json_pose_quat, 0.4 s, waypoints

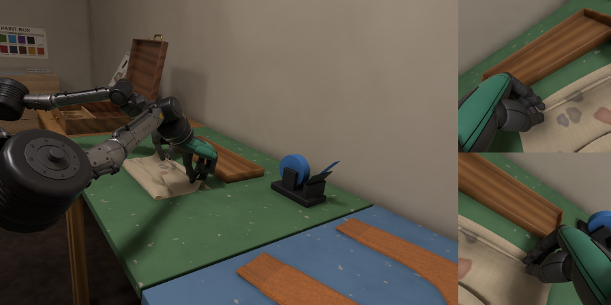R 610 -85 797, 5 14 -99, 100 2 5, 0, tips 15 39 126, 25 49 125, 6 51 126, -10 40 66, -21 39 60. L 608 99 797, 6 -15 -99, -100 -1 -5, 0, tips 15 -38 126, 25 -53 126, 7 -50 126, -10 -40 66, -22 -39 60. Base. Camera 229 -752 1120, 56 77 -31, 82 -56 8
{"right": {"position": [0.610, -0.085, 0.797], "rotation": [0.034, -0.697, -0.713, -0.068], "gripper": 0.000, "thumb": [0.015, 0.039, 0.126], "index": [0.025, 0.049, 0.125], "middle": [0.006, 0.051, 0.126], "ring": [-0.010, 0.040, 0.066], "little": [-0.021, 0.039, 0.060]}, "left": {"position": [0.608, 0.099, 0.797], "rotation": [0.032, 0.709, -0.701, 0.071], "gripper": 0.000, "thumb": [0.015, -0.038, 0.126], "index": [0.025, -0.053, 0.126], "middle": [0.007, -0.050, 0.126], "ring": [-0.010, -0.040, 0.066], "little": [-0.022, -0.039, 0.060]}, "base": [0.000, 0.000, 0.000]}

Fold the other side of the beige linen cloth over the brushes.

{"right": {"position": [0.602, -0.084, 0.804], "rotation": [0.037, -0.698, -0.713, -0.064], "thumb": [0.019, 0.071, 0.110], "index": [0.019, 0.037, 0.120], "middle": [0.005, 0.038, 0.117], "ring": [-0.010, 0.040, 0.063], "little": [-0.020, 0.039, 0.057]}, "left": {"position": [0.600, 0.099, 0.804], "rotation": [0.036, 0.709, -0.701, 0.067], "thumb": [0.018, -0.070, 0.111], "index": [0.019, -0.037, 0.119], "middle": [0.004, -0.035, 0.118], "ring": [-0.010, -0.040, 0.063], "little": [-0.021, -0.040, 0.058]}}
